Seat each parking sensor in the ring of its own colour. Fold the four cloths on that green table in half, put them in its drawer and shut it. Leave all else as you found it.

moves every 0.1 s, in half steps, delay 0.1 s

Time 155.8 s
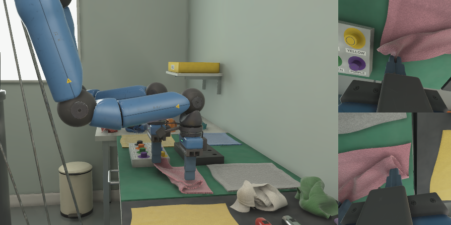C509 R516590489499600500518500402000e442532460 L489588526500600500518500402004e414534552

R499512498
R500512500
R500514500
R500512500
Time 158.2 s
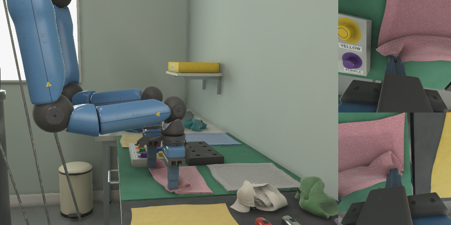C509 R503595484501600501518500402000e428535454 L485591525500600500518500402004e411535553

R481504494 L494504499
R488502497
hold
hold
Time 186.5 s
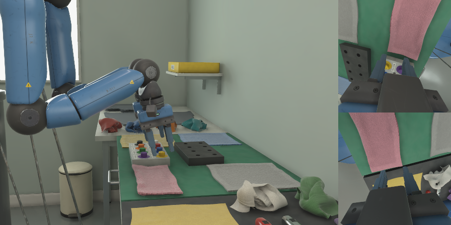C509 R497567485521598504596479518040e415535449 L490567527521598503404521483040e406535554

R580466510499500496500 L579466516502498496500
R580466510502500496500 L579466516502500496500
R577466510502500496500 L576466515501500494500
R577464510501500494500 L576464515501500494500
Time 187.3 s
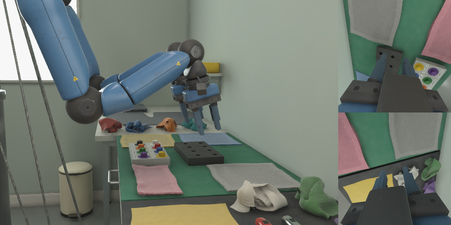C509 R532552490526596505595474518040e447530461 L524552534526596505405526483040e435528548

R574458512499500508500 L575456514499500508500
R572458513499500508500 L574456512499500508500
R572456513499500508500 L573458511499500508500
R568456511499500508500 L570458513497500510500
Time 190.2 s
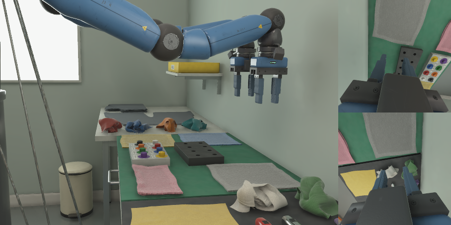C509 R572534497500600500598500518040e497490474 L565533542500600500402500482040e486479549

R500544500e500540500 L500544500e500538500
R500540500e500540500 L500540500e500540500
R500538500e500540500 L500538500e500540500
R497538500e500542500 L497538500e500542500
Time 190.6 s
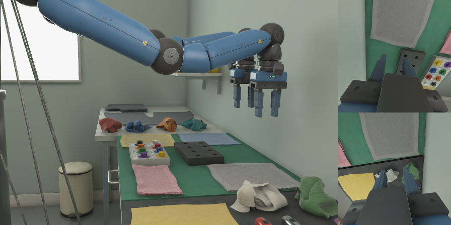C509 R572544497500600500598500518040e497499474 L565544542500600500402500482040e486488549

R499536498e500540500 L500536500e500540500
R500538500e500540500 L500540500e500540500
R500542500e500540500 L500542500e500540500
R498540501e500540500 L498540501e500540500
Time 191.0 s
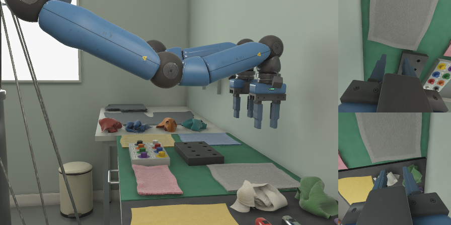C509 R572553497500600500598500518040e497508474 L565552542500600500402500482040e486496549

R498536501e500538500 L500536500e500538500
R500534500e500538500 L499534498e500538500
R500536500e500538500 L499534498e500540500
R499538498e500540500 L498538501e500540500
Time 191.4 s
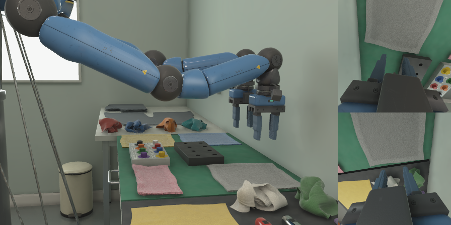C509 R572561497500600500598500518040e497517474 L565561542500600500402500482040e486505549

R499538498e500538500 L498538501e500538500
R500536500e500536500 L500536500e500536500
R500536500e501538502 L500536500e500536500
R498536501e500540500 L500538500e500540500
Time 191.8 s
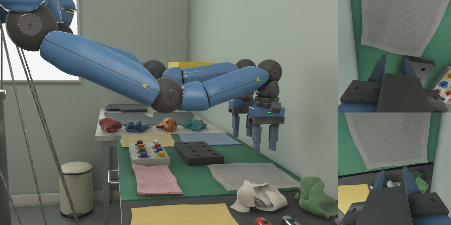C509 R572570497500600500598500518040e497525474 L565569542500600500402500482040e486514549

R500538500e500540500 L500540500e500540500
R500540500e500540500 L499538498e500540500
R500540500e500540500 L499538498e500540500
R500540500e500540500 L500540500e500540500
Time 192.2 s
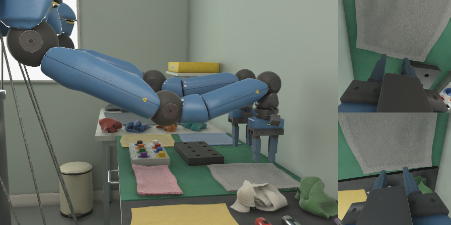C509 R572578497500600500598500518040e497534474 L565578542500600500402500482040e486522549

R497538500e500540500 L498538501e500540500
R497532500e500536500 L498532501e500538500
R500524500e503532500 L500524500e500534500
R500512500e503522500 L500514500e503522500
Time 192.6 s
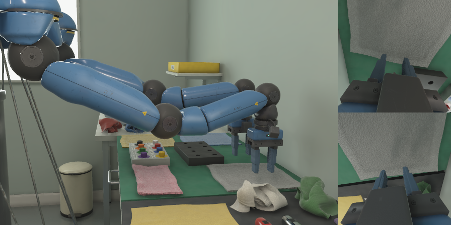C509 R572586497500600500598500518040e497543474 L565586542500600500402500482040e486531549

hold
hold
L497500500
hold
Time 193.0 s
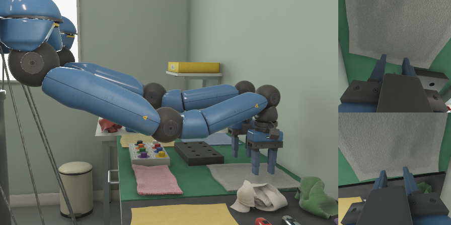C509 R572587497500600500598500518040e497545474 L565587542500600500402500482040e486534549

R500502500
R500510500 L500508500
R500530497500502500500 L503530500
R501544494 L504546502
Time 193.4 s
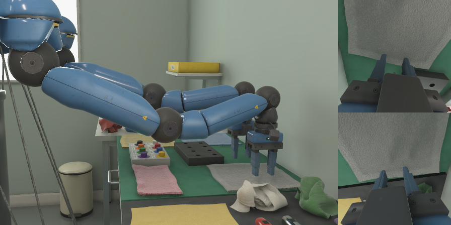C509 R572589497500600500598500518040e497546474 L565588542500600500402500482040e486534549

R502536496 L504536502
R500520500 L503520500
R498512501 L500512500
R497510500 L497510500
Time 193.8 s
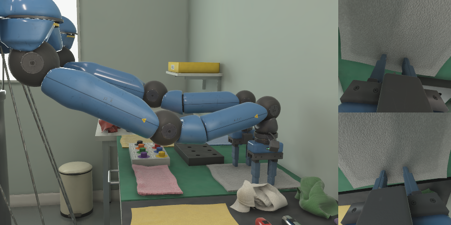C509 R572596496500600500598500517040e496547473 L566596542500600500402500482040e486532549

R499506498
R499506498498500501500
hold
R500506500500500500494 L498504501498500501494
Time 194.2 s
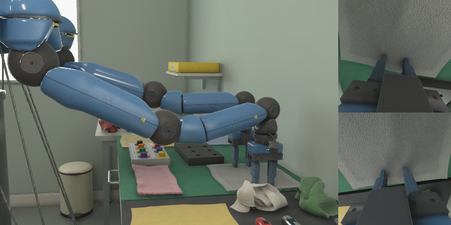C509 R572596496500600500598500518040e496547473 L566596542501600500402501482040e486532549

hold
hold
R499506498498500501490
R499506498498500501495 L500504500501500502496
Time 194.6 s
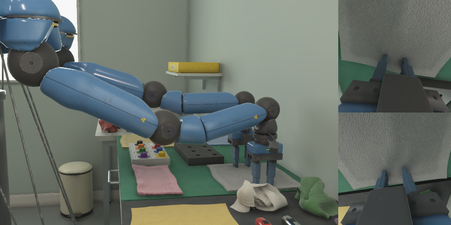C509 R572596496500600500598500518029e496547474 L566596542500600499402500482035e486532549

R500506500501500502505
hold
hold
hold
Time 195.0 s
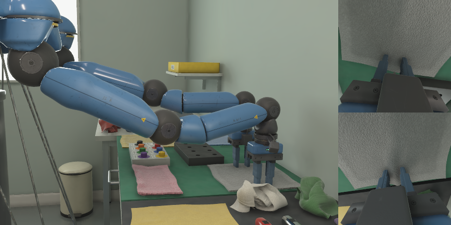C509 R572596496500600500598500518031e496547473 L566596542500600500402500482032e487531549

hold
R499506498500500500496 L500504500500500500495
hold
hold
hold
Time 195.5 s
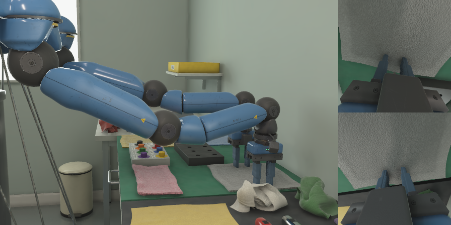C509 R572596496500600500598500518031e496547473 L566596542500600500402500482032e487531549

R500506500498500501494 L500504500500500500495
hold
hold
R500506500500500500495 L500504500500500500495
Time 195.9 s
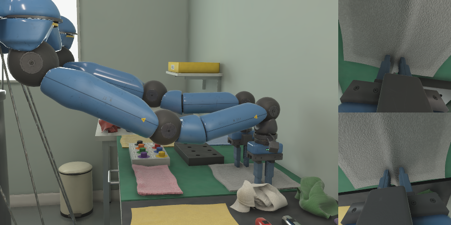C509 R572596496500600500598500518024e496547474 L566596542500600500402500482023e486532549

hold
hold
R499506498501500502495 L500504500498500501496
hold
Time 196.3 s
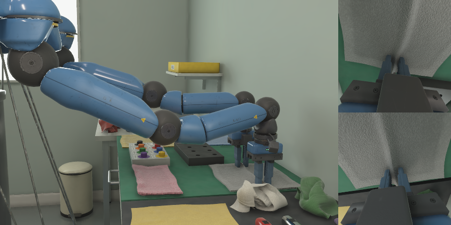C509 R572596496501600500598500517020e496547474 L566596542501600500402501482019e486532549

hold
R499506498498500501495 L500504500501500502494
hold
L500504500500500500500
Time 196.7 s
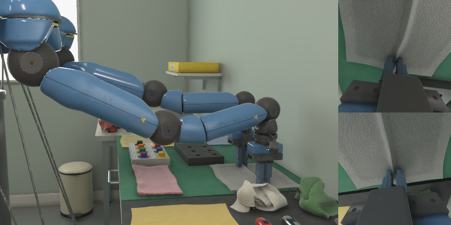C509 R572596496500600500598500517012e496547473 L566596542500600500402500482011e487531549

R500504500500500500494 L500504500500500500494
R500504500500500500494 L500504500500500500495
hold
hold
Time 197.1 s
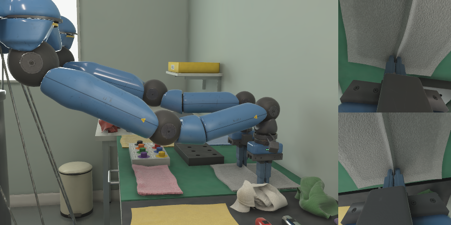C509 R572596496500600500598500517006e496547473 L566596542500600500402500482005e487531549

hold
R499506498500500500490 L500504500500500500490
hold
hold
hold
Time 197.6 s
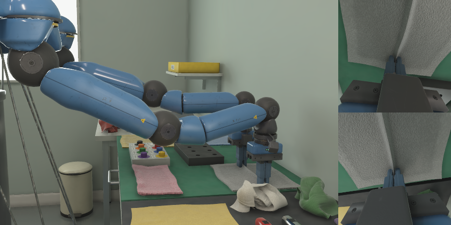C509 R572596496501600500598499518006e496548473 L566596542500600500402500482006e487532549

hold
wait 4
R500504500 L500502500
R500496500e501488502 L500494500e500490500
R500482500e500474500 L500480500e500476500
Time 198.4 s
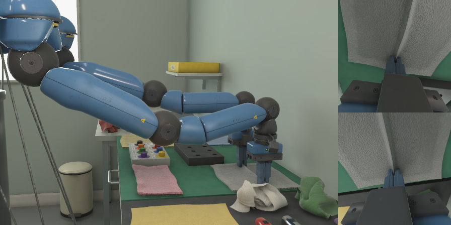C509 R572596496501600500598499517005e496548473 L566596542500600500402500482005e487532549

R499464498e500462500 L500464500e500462500
R497452500e500456500 L498452501e500458500
R497442500e503452500 L498442501e500458500
R497444500e503452500 L498446501e500460500
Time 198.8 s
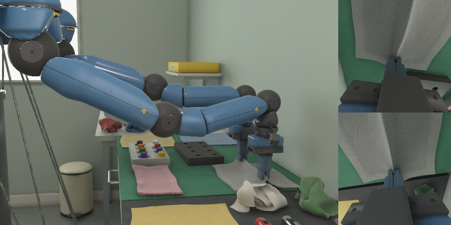C509 R572589496500600500598500517005e496540473 L566589542500600500402500482005e486524549

R500452500e503454500 L498452501e500458500
R502456499e503454500 L500454500e500456500
R500458500e501454502 L500458500e500454500
R499456498e500454500 L500456500e500454500
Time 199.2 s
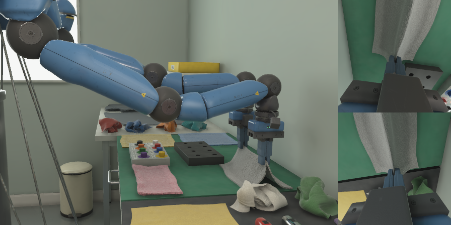C509 R572578496500600500598500517005e496530474 L566578542500600500402500482005e486515549

R499454498e500454500 L500454500e500456500
R500454500e501454502 L500454500e500456500
R500460500e501456502 L498460501e500456500
R500472500e500460500 L500470500e502456499
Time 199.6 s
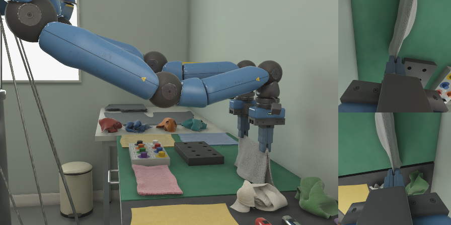C509 R572568496500600500598500517005e496520473 L566568542500600500402500482005e486505549

R497486500e500478500 L500486500e502472499
Re500494500 Le500494500
R500500500
hold
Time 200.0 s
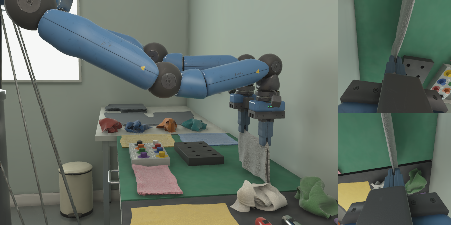C509 R572564496500600500598500517005e496515473 L566564542500600500402500482005e486499549

hold
hold
hold
hold
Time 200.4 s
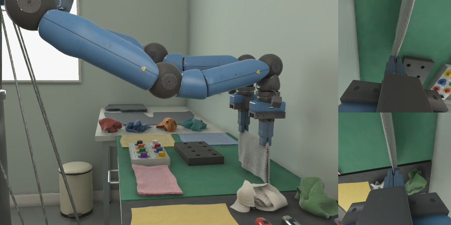C509 R572564496500600500598500517005e496515473 L566564542500600500402500482005e487499549

hold
hold
hold
hold
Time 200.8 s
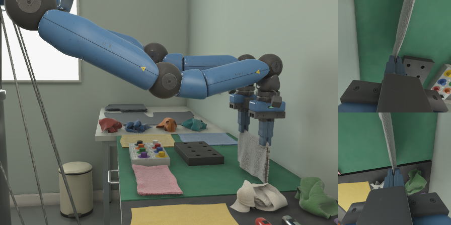C509 R572564496500600500598500517005e496515473 L566564542500600500402500482005e487499549

hold
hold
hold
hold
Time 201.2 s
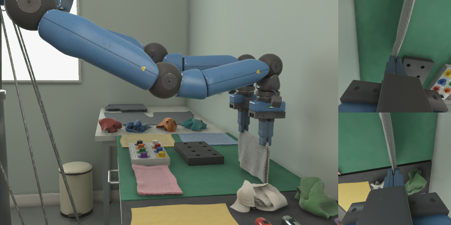C509 R572564496500600500598500517005e496515473 L566564542500600500402500482005e487499549

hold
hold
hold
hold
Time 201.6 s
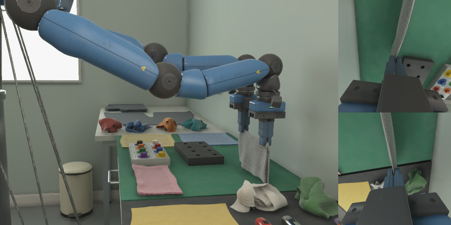C509 R572564496500600500598500517005e496515473 L566564542500600500402500482005e487499549

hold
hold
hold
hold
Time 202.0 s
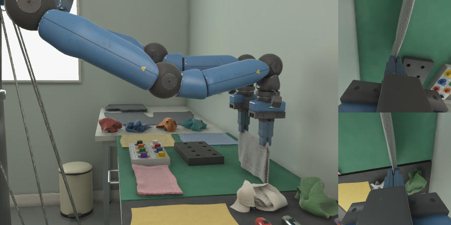C509 R572564496500600500598500517005e496515473 L566564542500600500402500482005e487499549

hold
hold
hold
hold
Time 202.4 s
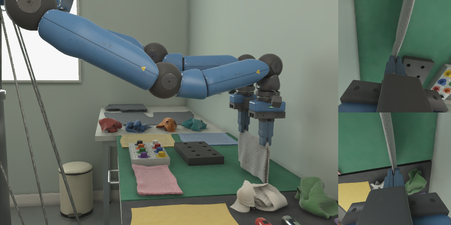C509 R572564496500600500598500517005e496515473 L566564542500600500402500482005e487499549

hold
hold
R489500498500500497500 L489500498500500497500
R479500496501500494500 L478500497501500494500
R474500495500500493500 L469502496501500492500
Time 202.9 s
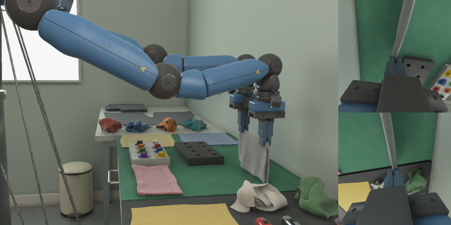C509 R572564496501600500598499517005e495517473 L565564542501600500402501482005e485503549

R472500496501500492500 L468502494503500490500
R471502494501500492500 L466504495504500492500
R471502494501500492500 L466502495502500493500
R469504496502500489500 L466506495502500489500
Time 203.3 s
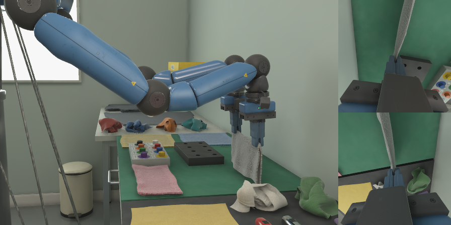C509 R566565495507600501598493517005e488528472 L559565541508600502402508482005e476521548

R466510495503500488500 L462512493502500486500
R462514493502500486500 L458514494504500485500
R462514493501500484500 L457514492504500485500
R462518493502500483500 L457518492504500485500
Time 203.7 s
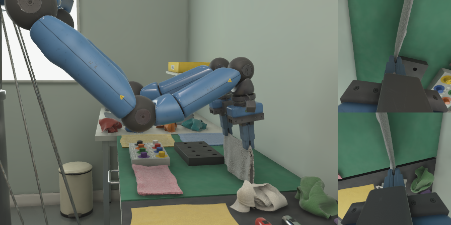C509 R559567493517599503597483517005e478539469 L551567539517598503403518482005e465534548

R462520493504500485500 L461520494504500485500
R460522493504500485500 L462522493504500485500
R461522494502500483500 L462524493502500483500
R462522493501500484500 L461522494502500483500
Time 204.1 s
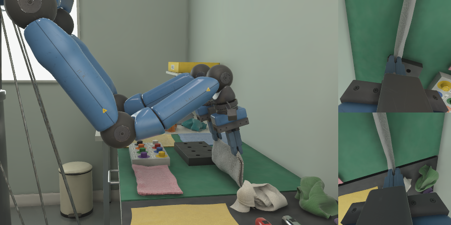C509 R550571492528596505594471517005e465549466 L542571538529596506406529483005e452545547

R465522494501500484500 L464520495502500486500
R465522494504500485500 L466522495504500485500
R465522494504500485500 L466524495502500483500
R468522494502500483500 L468522494502500483500
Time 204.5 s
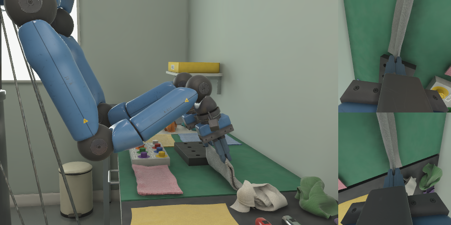C509 R542576491539592507590460516005e451556462 L534576536540591507410540484005e439553548

R471522494502500483500 L471522494504500485500
R472522496502500483500 L471522494504500485500
R472522496502500483500 L472522496502500483500
R474522495504500485500 L473522498502500483500
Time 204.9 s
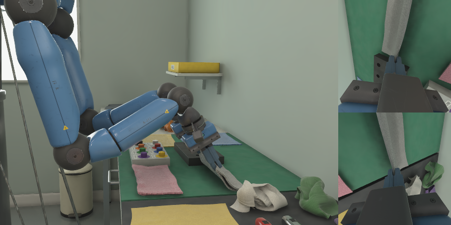C509 R535581489550586509585449515005e437561458 L527581535550586509415551485005e425559550

R474520495502500486500 L474520495502500486500
R474520495502500486500 L475520496502500486500
R476520495502500486500 L475520496502500486500
R474522495502500486500 L474522495502500486500
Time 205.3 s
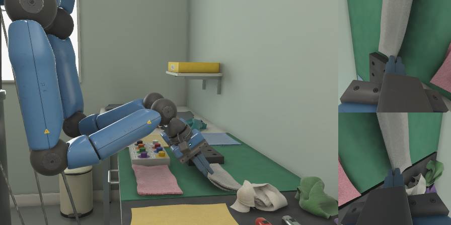C509 R530586488559580510579440514005e424562453 L521586534560580511422561486005e414561552

R469524496502500486500 L471524494502500486500
R468520494502500489500 L468522494503500490500
R468512494 L469514496
R478508497 L478508497
